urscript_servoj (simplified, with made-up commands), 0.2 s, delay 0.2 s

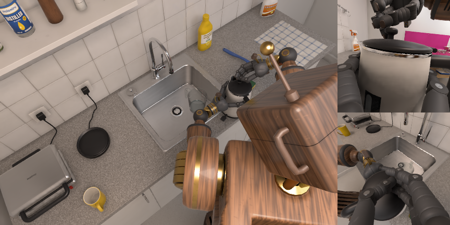R joints 49 -12 55 48 -99 12, 666 69 1150, -11 81 -57, 99 14 1, 0, tips 0 -3 143, 23 -7 142, 0 8 149, -23 -3 145. L joints 8 1 80 101 -51 -8, 638 63 1061, 64 -76 11, -77 -64 1, 119, tips 0 69 146, 23 -64 147, 0 -68 147, -23 -75 145. Torso joints 919. Camera -159 215 2133, 51 15 -85, 15 -99 -8
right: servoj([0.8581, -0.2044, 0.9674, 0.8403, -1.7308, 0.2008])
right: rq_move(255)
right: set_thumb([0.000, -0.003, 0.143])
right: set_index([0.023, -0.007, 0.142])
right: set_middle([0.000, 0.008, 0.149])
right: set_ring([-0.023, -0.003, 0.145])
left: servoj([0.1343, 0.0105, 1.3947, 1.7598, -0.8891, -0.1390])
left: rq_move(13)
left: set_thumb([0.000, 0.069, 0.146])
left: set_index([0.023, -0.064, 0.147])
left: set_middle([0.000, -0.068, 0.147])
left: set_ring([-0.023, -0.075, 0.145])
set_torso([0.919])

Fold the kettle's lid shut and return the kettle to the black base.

right: servoj([0.8483, -0.2048, 0.9866, 0.8415, -1.7365, 0.2056])
right: set_thumb([0.000, 0.013, 0.134])
right: set_index([0.023, -0.009, 0.141])
right: set_middle([0.000, -0.010, 0.141])
right: set_ring([-0.023, -0.010, 0.141])
left: servoj([0.1338, 0.0126, 1.3941, 1.7694, -0.8936, -0.1475])
left: rq_move(46)
left: set_thumb([0.000, 0.035, 0.150])
left: set_index([0.023, -0.040, 0.150])
left: set_middle([0.000, -0.045, 0.152])
left: set_ring([-0.023, -0.070, 0.147])
set_torso([0.937])
